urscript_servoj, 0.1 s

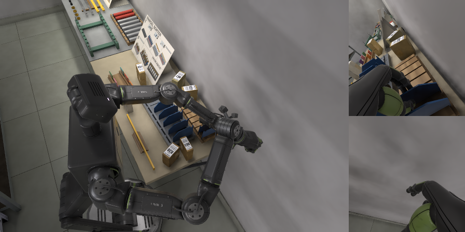R joints 88 24 -59 83 -126 96 -133, 603 -117 375, 0 0 -100, 100 0 0, 96, tips 15 -12 123, 23 106 124, 6 106 125, -10 40 66, -21 39 60. L joints 82 6 -109 46 69 -104 149, 585 202 97, 8 14 -99, 26 -96 -11, 16, tips 15 -31 124, 24 -62 125, 7 -63 125, -10 -40 66, -21 -39 60. Torso joints 449. Base. Camera 201 -584 1326, 13 58 -81, 98 -21 1
servoj([1.5445, 0.4245, -1.0340, 1.4450, -2.2016, 1.6776, -2.3251]) # right
rq_move(0) # right
set_thumb([0.015, -0.012, 0.123]) # right
set_index([0.023, 0.106, 0.124]) # right
set_middle([0.006, 0.106, 0.125]) # right
set_ring([-0.010, 0.040, 0.066]) # right
set_little([-0.021, 0.039, 0.060]) # right
servoj([1.4271, 0.1032, -1.9007, 0.7966, 1.2081, -1.8088, 2.5944]) # left
rq_move(212) # left
set_thumb([0.015, -0.031, 0.124]) # left
set_index([0.024, -0.062, 0.125]) # left
set_middle([0.007, -0.063, 0.125]) # left
set_ring([-0.010, -0.040, 0.066]) # left
set_little([-0.021, -0.039, 0.060]) # left
set_torso([0.449])
set_base([0.000, 0.000, 0.0000])

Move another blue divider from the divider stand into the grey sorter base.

set_ring([-0.010, 0.041, 0.066]) # right
set_little([-0.021, 0.039, 0.059]) # right
servoj([1.4277, 0.1038, -1.9000, 0.7990, 1.2085, -1.8092, 2.5955]) # left
rq_move(211) # left
set_middle([0.006, -0.063, 0.125]) # left
set_base([0.000, 0.000, -0.0002])
